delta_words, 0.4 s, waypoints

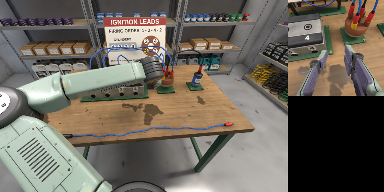R 38 373 520, 6 71 70, 100 1 -9, 40. Base. Head -6 42. Camera 540, 0 66 75, 100 0 0

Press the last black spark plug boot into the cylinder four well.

R left 94 down 20 near 79 tipnear 19 cw 20 tipleft 5
